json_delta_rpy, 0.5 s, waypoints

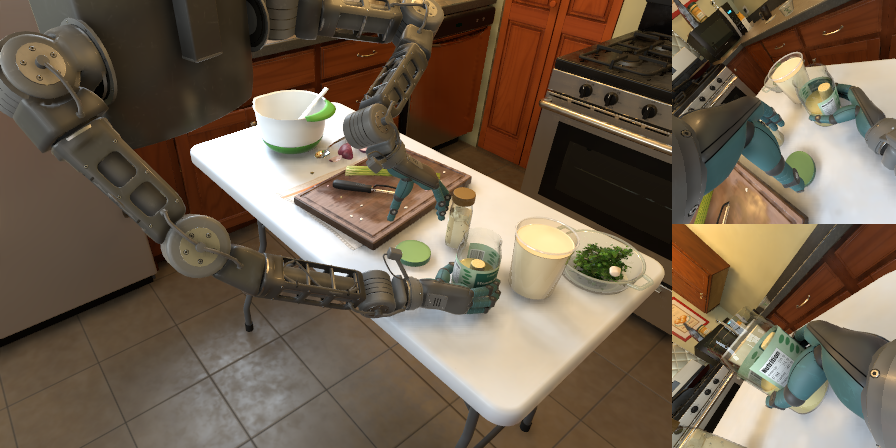R 570 231 830, 13 98 -13, 99 -13 -1, 72, tips 16 4 124, 21 90 125, 4 91 125, -12 93 122. L 421 232 919, 1 0 -100, -76 -65 -1, 90, tips 14 5 125, 21 -99 125, 4 -100 125, -13 -101 122. Base. Camera 785 -535 1517, -48 64 -60, 80 60 0

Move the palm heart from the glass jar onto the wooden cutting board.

{"right": {"position": {"x": 0.5, "y": -0.2, "z": 0.3}, "rotation": {"roll": 0.0, "pitch": 0.2, "yaw": 0.0}, "grip": 0.60, "thumb": {"thumb_x": 3.9, "thumb_y": 56.3, "thumb_z": -16.0}, "index": {"index_x": -0.8, "index_y": -33.0, "index_z": -4.6}, "middle": {"middle_x": 0.2, "middle_y": -19.2, "middle_z": -2.7}, "ring": {"ring_x": -0.2, "ring_y": -8.4, "ring_z": -0.3}}, "left": {"position": {"x": 65.3, "y": -19.1, "z": 63.6}, "rotation": {"roll": 0.2, "pitch": -0.8, "yaw": 36.1}, "grip": 0.95, "thumb": {"thumb_x": 0.1, "thumb_y": 1.3, "thumb_z": -0.3}, "index": {"index_x": 0.0, "index_y": -0.6, "index_z": -0.1}, "middle": {"middle_x": 0.0, "middle_y": -0.3, "middle_z": 0.0}, "ring": {"ring_x": -0.1, "ring_y": -0.3, "ring_z": -0.1}}}
